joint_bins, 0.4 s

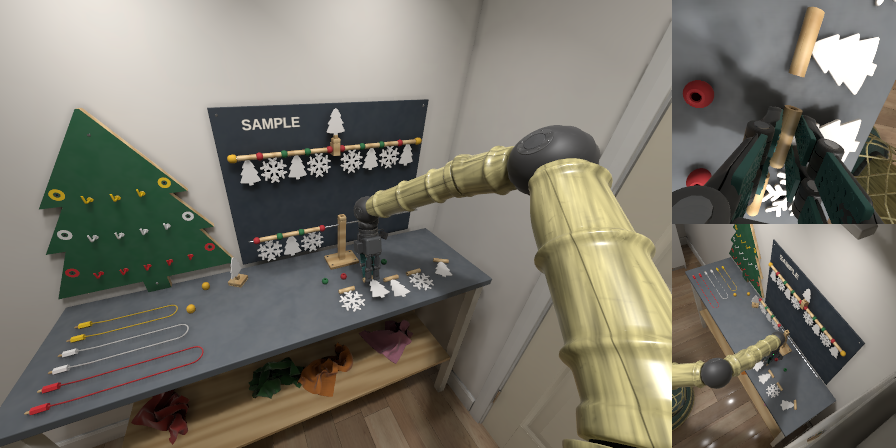R joints 117 22 35 82 -47 -68 -71, 817 -201 49, -22 -6 -97, -94 -24 23, 15. Torso joints 560. Base. Head -6 30. Camera 140 -10 653, 86 -9 -50, -10 -99 0

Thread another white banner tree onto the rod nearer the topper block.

133 128 128 128 131 123 127 22 128 128 128 128 128 128
